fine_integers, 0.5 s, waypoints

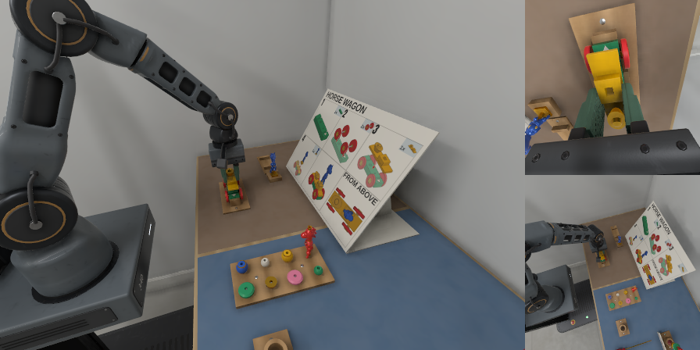R 431 183 75, 0 0 -100, -100 6 0, 25. Base. Camera 377 -439 441, 20 83 -52, 96 -28 -7
43106,18316,7536,21535,-22863,-11,2514,0,0,0

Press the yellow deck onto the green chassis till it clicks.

42937,18301,5120,21524,-22865,-36,0,26,0,-4
